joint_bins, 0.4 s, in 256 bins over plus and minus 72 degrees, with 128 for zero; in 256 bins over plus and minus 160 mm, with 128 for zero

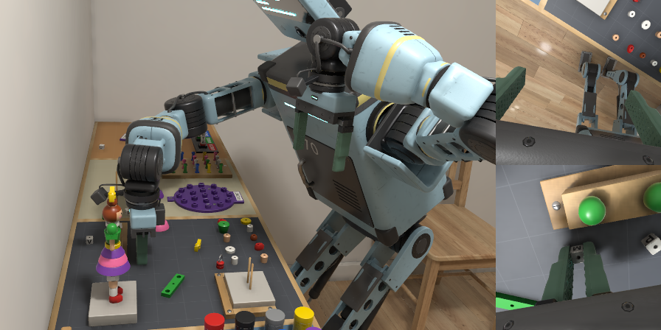R joints 109 -6 -84 51 77 -89 71, 589 48 15, 0 0 -100, -26 -96 0, 13. L joints 156 60 -88 132 126 -102 76, 321 244 280, 0 0 -100, 0 -100 0, 110. Torso joints 365. Base. Camera 892 926 576, -49 -80 -35, -86 50 8

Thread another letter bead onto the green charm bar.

133 141 133 149 131 119 136 16 128 128 128 128 128 128 128 255 128 128 128 128
